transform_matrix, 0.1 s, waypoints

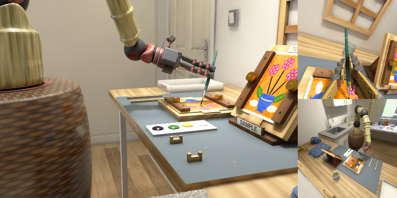R 704 78 147, 78 -55 -31, -41 -81 41, 8. Base. Camera -35 -666 270, 53 82 -21, 84 -54 -1
matrix: 0.474 -0.409 0.780 0.704 0.195 -0.815 -0.546 0.078 0.859 0.411 -0.307 0.147; gripper: 0.008
base: 0.000 0.000 0.000

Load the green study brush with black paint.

matrix: 0.478 -0.412 0.776 0.709 0.180 -0.818 -0.546 0.093 0.860 0.401 -0.316 0.146; gripper: 0.000
